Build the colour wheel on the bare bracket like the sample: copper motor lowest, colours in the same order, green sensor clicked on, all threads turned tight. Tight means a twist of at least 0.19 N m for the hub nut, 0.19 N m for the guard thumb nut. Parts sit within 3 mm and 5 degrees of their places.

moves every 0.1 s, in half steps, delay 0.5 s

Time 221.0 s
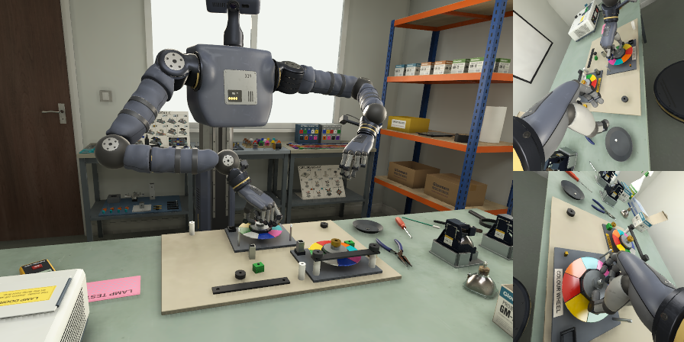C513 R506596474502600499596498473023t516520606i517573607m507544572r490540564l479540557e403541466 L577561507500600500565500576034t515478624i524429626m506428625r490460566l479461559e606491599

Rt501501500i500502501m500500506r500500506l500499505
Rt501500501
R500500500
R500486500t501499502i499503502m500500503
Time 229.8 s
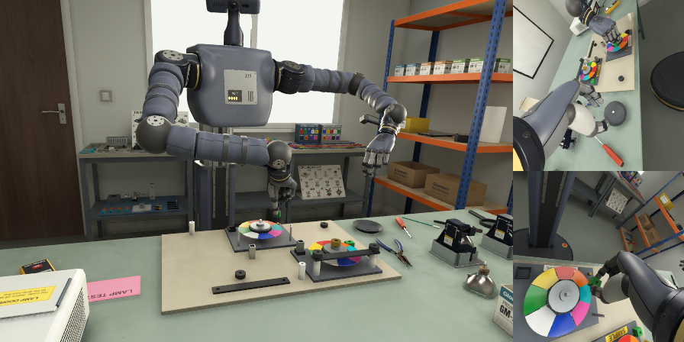C513 R518586485501600500516500599004t515534624i515562625m506545563r490542556l478542551e438525449 L599561519500600500565500576034t515478624i524429626m506428625r490460566l479461559e603486608

R497504500500498500500
hold
R500500500
hold
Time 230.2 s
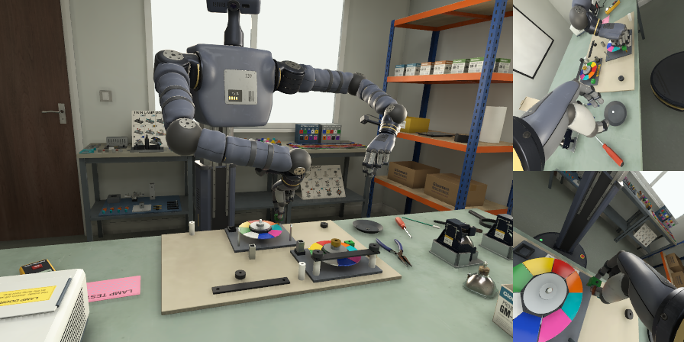C513 R520593493501600500472500596004t515534624i515562625m506545563r490542556l478542551e456527454 L599561519500600500565500576034t515478624i524429626m506428625r490460566l479461559e603486608

R500506500503500500500
R500510500
R500512500
R500510500
R500510500
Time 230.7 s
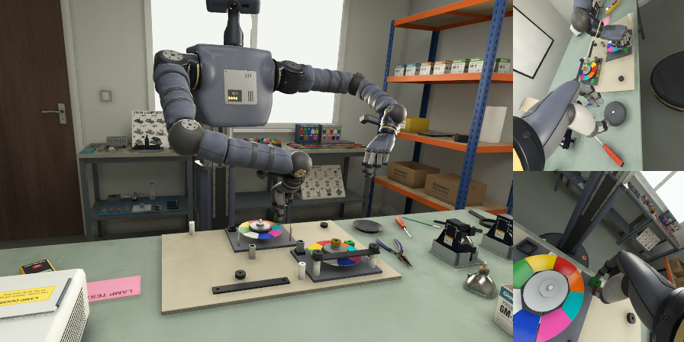C513 R519594493501600500471500596004t515534624i515562625m506545563r490542556l478542551e456528455 L599561519500600500565500576034t515478624i524429626m506428625r490460566l479461559e603486608

R500510500
hold
hold
Rt501511497r499501500
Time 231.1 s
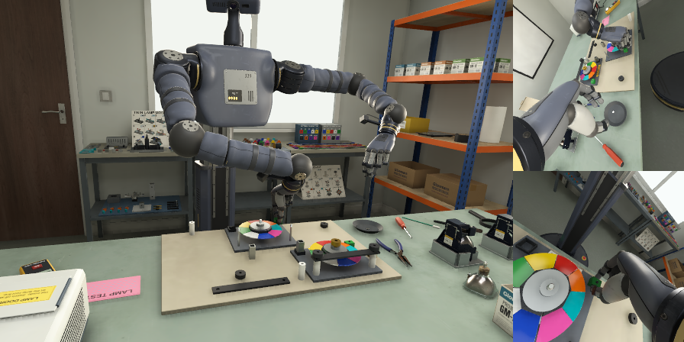C513 R519596493501600501471499596004t515534624i515562625m506545563r490542556l478542551e456529455 L599561519500600500565500576034t515478624i524429626m506428625r490460566l479461559e603486608

Rt501505499i501494499r500501500
Rt500499500i500501500r500499500
Rt500499500i500502500r500499500
Rt500497500i500503500
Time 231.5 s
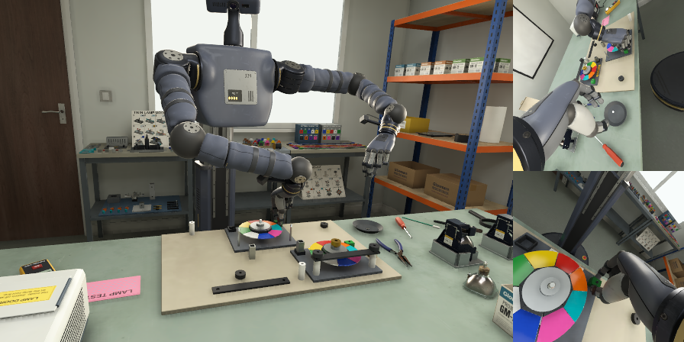C513 R520598493501600501471499596004t515534624i515562625m506545563r490542556l478542551e456529456 L599561519500600500565500576034t515478624i524429626m506428625r490460566l479461559e603486608

Ri500503500
Ri500502500
Rt500497500i499500500m500499504r500500503l501498503
Rt500497500m500498507r500499503l500499503
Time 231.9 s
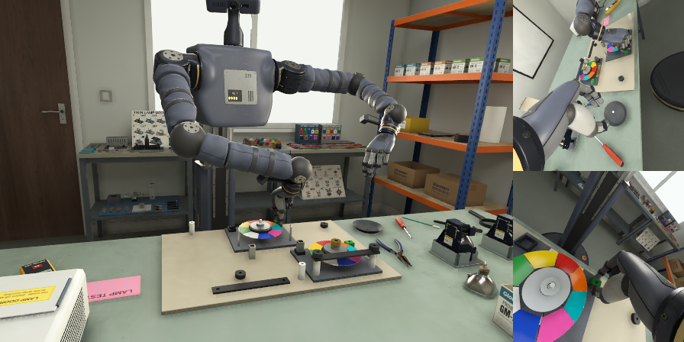C513 R520598493501600501471499596006t515533624i516563625m506545563r490543556l478542551e456529456 L599561519500600500565500576034t515478624i524429626m506428625r490460566l479461559e603486608

R500492500m500499508r500499507l501498506
R500480500i501500500l500499503
R500478503i501500500m500500505
R499484506498500501500i500501500r500500502l500500502
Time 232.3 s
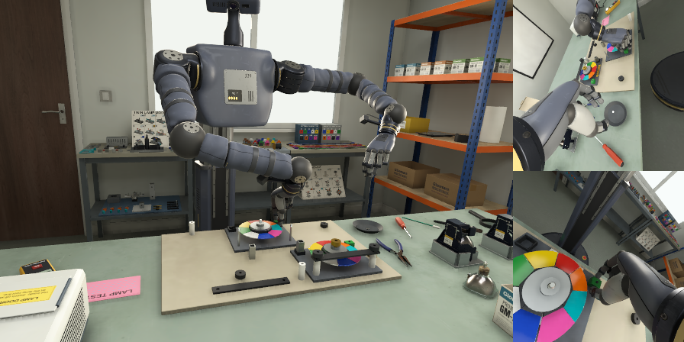C513 R520598493501600501471499596010t515530624i515566625m506545563r490542556l478542551e456529456 L599561519500600500565500576034t515478624i524429626m506428625r490460566l479461559e603486608

R499492506i499500500m500500502r500500502
Rm500500501r500500502
Rr500500502l500500502
Rt500505500i500495500l501499502
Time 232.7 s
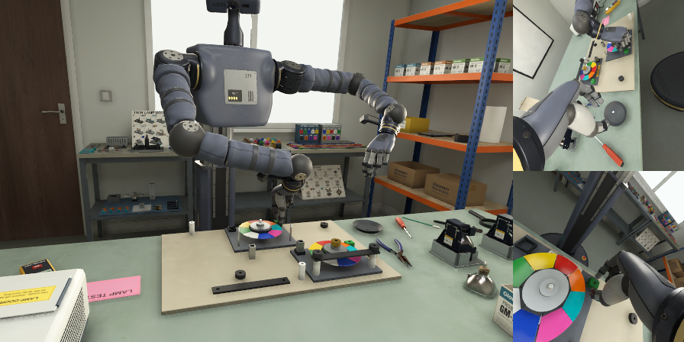C513 R520595493501600501471499596012t515528624i515566625m507544571r490540563l478540556e456529455 L599561519500600500565500576034t515478624i524429626m506428625r490460566l479461559e603486608

hold
Rt500505500i501494500
Rt500504500i501494500
Rt500504500i501495500
Rt500504500i501494500
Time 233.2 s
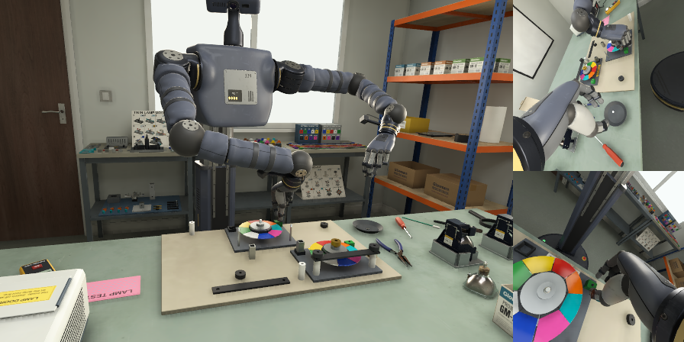C513 R519594494500600501471499596012t515528624i515567625m507543573r490540566l478540558e456528455 L599561519500600500565500576034t515478624i524429626m506428625r490460566l479461559e603486608

Rt500504500i501494500
Rt500505500i501494500
Rt500505500i500495500
Rt500505500
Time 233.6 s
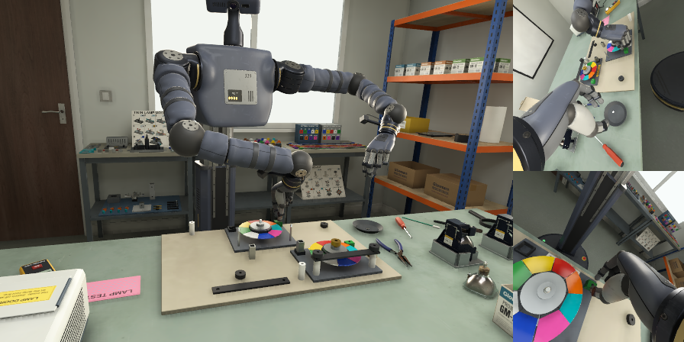C513 R519594494500600501471499596004t515533624i516560626m507543574r490540566l479539560e456528455 L599561519500600500565500576034t515478624i524429626m506428625r490460566l479461559e603486608

Rt500503499i500496499
R500506500t500505498i501494498m500500499r500500498l500501498
R500510500m500500497r500500497l500500498
R500514500i501494498l500500497
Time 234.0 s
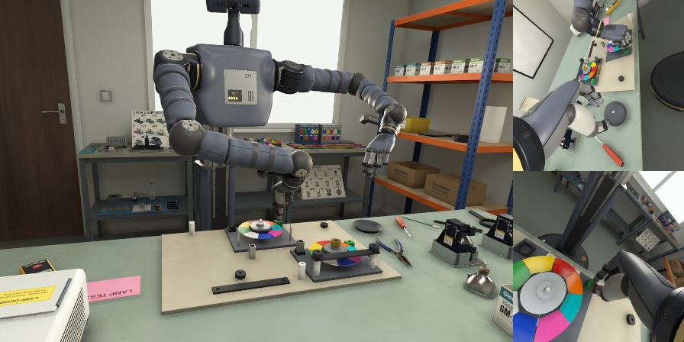C513 R519594494500600501471499596000t515539625i517553626m507543574r490540566l479539560e456528455 L599561519500600500565500576034t515478624i524429626m506428625r490460566l479461559e603486608

R500514500t501507498i502492497m500500497r500500497l500500498
R498518501i501491497m500500498
R497522500t500507498m500501498r500501498l500501499
R497526500l500501499
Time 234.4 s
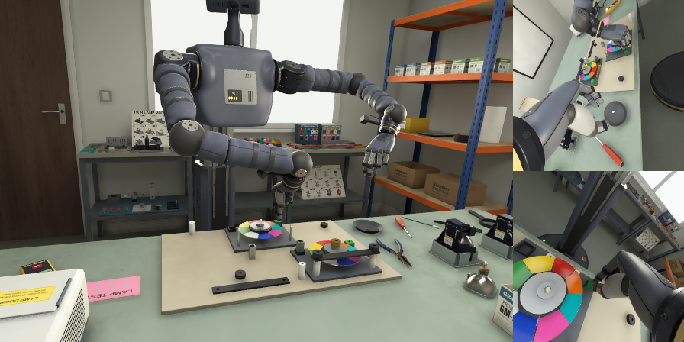C513 R519594494500600501471499596000t515540624i517551626m507543573r490540565l479539559e456528455 L599561519500600500565500576034t515478624i524429626m506428625r490460566l479461559e603486608

R497528500
hold
Rr500500499
hold
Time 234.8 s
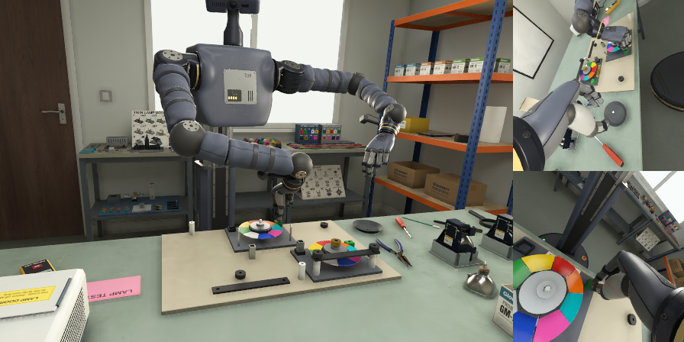C513 R520595494500600500471500596000t516540624i517551625m507543570r490540562l478539556e456529456 L599561520500600500565500576034t515478624i524429626m506428625r490460566l479461559e603486608

R497528500501500502500
R497526500
R497514500
R497502500e499496496
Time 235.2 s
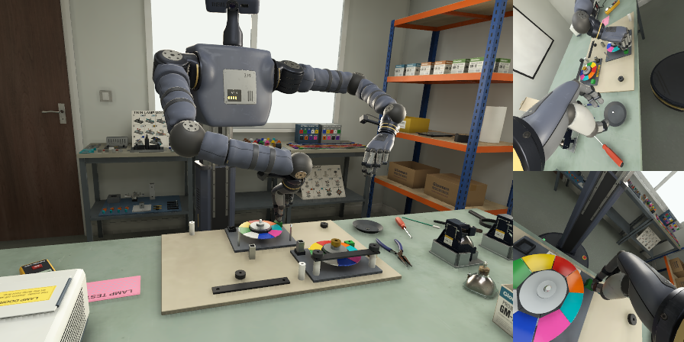C513 R520595494501600500471500596000t516541624i517551626m507544569r490541561l478540555e457529456 L599561520500600500566500576034t515478624i524429626m506428625r490460566l479461559e603486608

R498490501
R499476498i501492498
R495460494t500502499i500499499m500499501r500500501l501500501
R491452482500502500500t500492500i499510501m500499504r500500502l500500502
R479458448500506500500t500487500i498519501m500500505
R466470413500506500500i498520501r500500502
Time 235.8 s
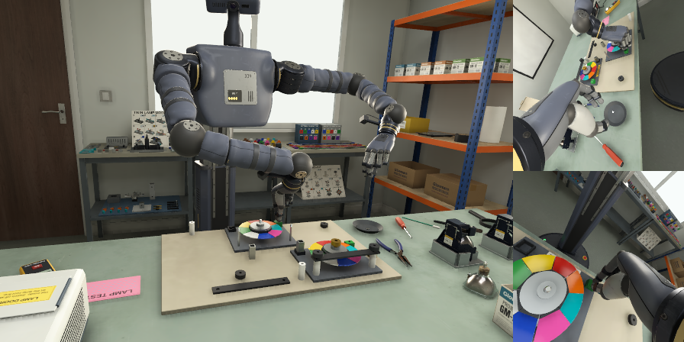C513 R520595494500600500471500596000t515540624i517551625m507544569r490541561l478540555e457528455 L599561519500600500565500576034t515478624i524429626m506428625r490460566l479461559e602487608

R459484394500506500500i499511499r500500502l500500502
R455494389500508500500e449474475
R454500387500508500500r500500502e455474479
R455504389500506500500l501499501
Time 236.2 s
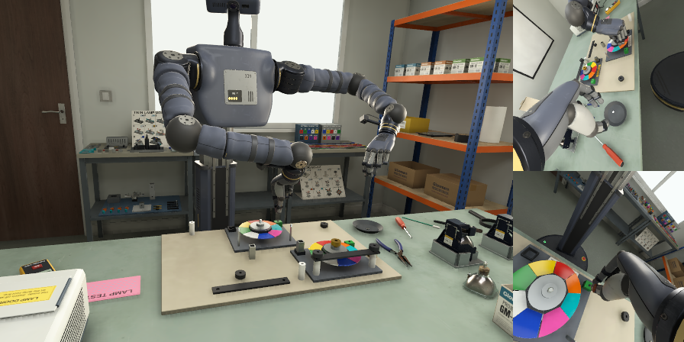C513 R517585489500600500473500596001t515534624i516556627m507543572r490541562l478540557e452524451 L599561520500600500565500576034t515478624i524429626m506428625r490460566l479461559e602486608

R458514397500506500500
R466524411498506501500r500499501
R478534444498504501500
R488536474498504501500
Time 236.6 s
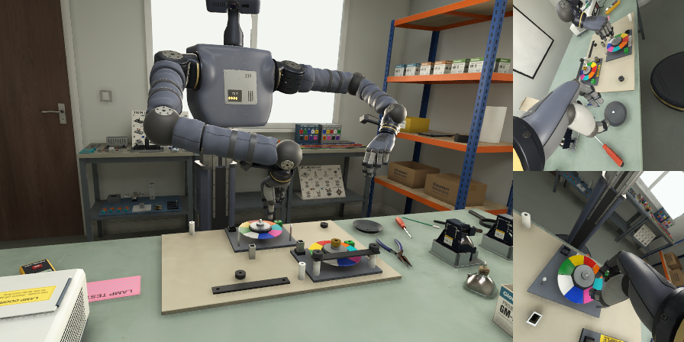C513 R509583468500600500478500598014t515527625i515567626m507544574r490541564l478540558e444520446 L599561519500600500565500576034t515478624i524429626m506428625r490460566l479461559e602486608

R497522492
hold
R501500502
hold
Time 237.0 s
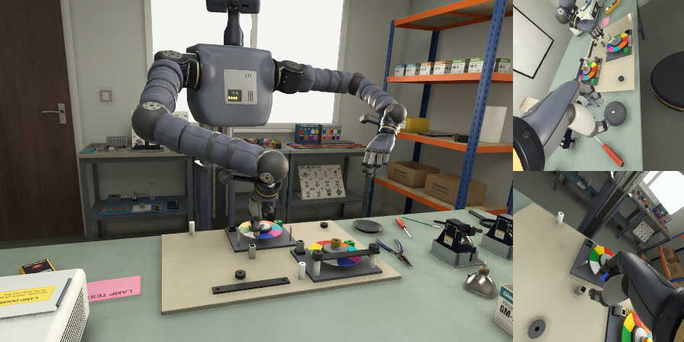C513 R501587447500600500482500598014t515526625i515567626m507544574r490541566l479539559e437517444 L599561519500600500565500576034t515478624i524429626m506428625r490460566l479461559e603486608

Rt500498500i500502500
hold
hold
hold
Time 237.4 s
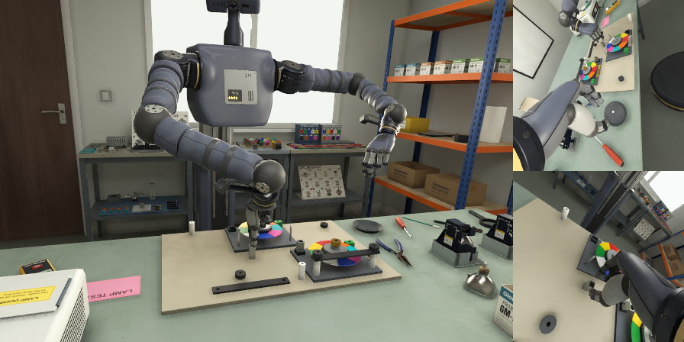C513 R500591445500600500484500599014t515526625i515567626m507544574r490540566l479539559e438519445 L599561519500600500565500576034t515478624i524429626m506428625r490460566l479461559e603486608

R500504500
R500516500
R500526500
R500524500
R498516501
hold
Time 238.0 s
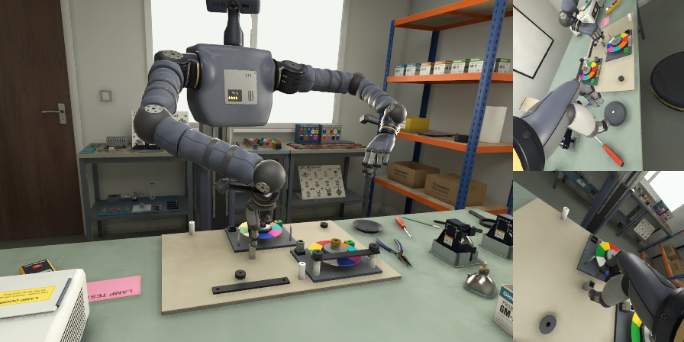C513 R500591445500600500484500599017t515524625i515569626m507544574r490540566l479539559e438519445 L599561519500600500565500576034t515478624i524429626m506428625r490460566l479461559e603486608

hold
Rt500506500i500493500
hold
Rt500506500i500493500
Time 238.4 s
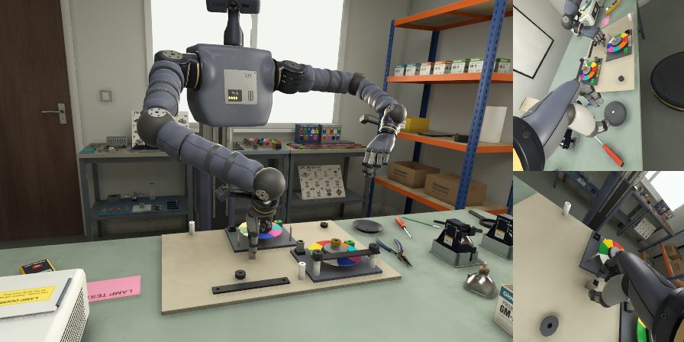C513 R500595445500600500484500599017t515524625i515569626m507544574r490540566l479539559e440521446 L599561519500600500565500576034t515478624i524429626m506428625r490460566l479461559e603486608

Rt500505500i501493500
Rt500505500i501493500
Rt500505500i501493500
Rt501503499i501495498
